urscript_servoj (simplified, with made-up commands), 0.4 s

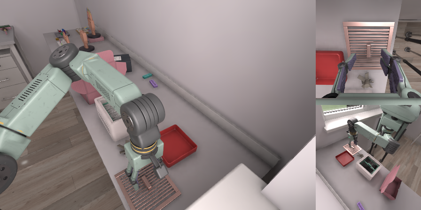R joints -27 110 77 120 66 91 5, 540 -235 61, 0 1 -100, -99 17 0, 66. Torso joints 517. Camera 391 -431 534, 54 54 -64, 72 -69 2
servoj([-0.4796, 1.9245, 1.3417, 2.0914, 1.1481, 1.5906, 0.0844])
rq_move(115)
set_torso([0.517])

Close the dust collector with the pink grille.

servoj([-0.4707, 1.9106, 1.3691, 2.1054, 1.1740, 1.5641, 0.0723])
